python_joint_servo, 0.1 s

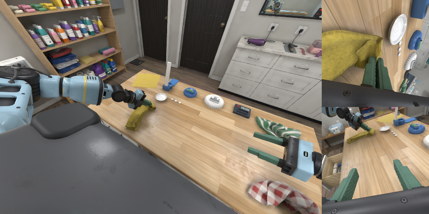R joints 37 27 -7 110 -88 79 -48, 464 -143 1017, 17 92 -34, 98 -18 -2, 68. L joints 98 75 -111 104 86 -14 -98, 517 365 893, 62 -41 -67, 55 -38 74, 3. Torso joints 472. Base. Head 32 47. Camera 136 42 1392, 58 36 -73, 53 -85 0
right.servo_j([0.649, 0.478, -0.123, 1.913, -1.541, 1.387, -0.836])
right.gripper.move(0.068)
left.servo_j([1.709, 1.317, -1.930, 1.818, 1.495, -0.243, -1.712])
left.gripper.move(0.003)
torso.move(0.472)
base.move(0.000, 0.000, 0.000)
head.move(0.560, 0.819)

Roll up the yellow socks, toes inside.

left.servo_j([1.683, 1.335, -1.932, 1.819, 1.560, -0.188, -1.795])
left.gripper.move(0.001)
head.move(0.560, 0.821)
